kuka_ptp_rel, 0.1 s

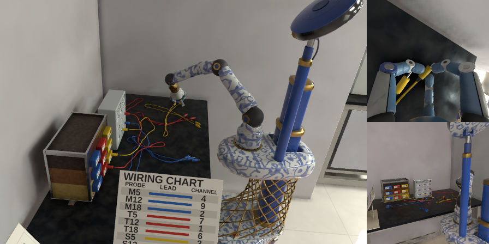R joints 64 53 32 76 118 -72 3, 361 -500 5, -37 -39 -85, -91 34 24, 16, tips 0 -16 131, 15 8 131, -11 10 130. Torso joints 468. Base. Camera 710 1411 990, -17 -85 -50, -99 15 7

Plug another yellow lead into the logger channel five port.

GRIP(21.2)
SET_thumb({thumb_x 0.0, thumb_y -1.1, thumb_z -0.2})
SET_index({index_x 1.0, index_y 0.4, index_z 0.0})
SET_middle({middle_x -1.0, middle_y 0.8, middle_z 0.0})
